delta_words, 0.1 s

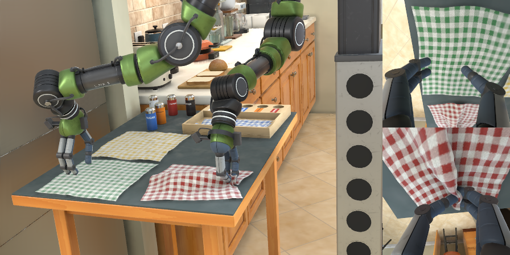R 43 509 1175, 0 100 0, 40 0 92, 0, tips 0 13 137, 12 21 145, -12 22 145. L -344 463 1271, 0 100 -1, 40 1 92, 59, tips 0 38 146, 12 -37 146, -12 -37 146. Base. Camera 525, -3 29 96, 100 9 0

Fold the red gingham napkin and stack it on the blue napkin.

R up 1 tipaway 0t500514489i500479492m500480492 L right 2 open 1t500500500i500500500m500500500
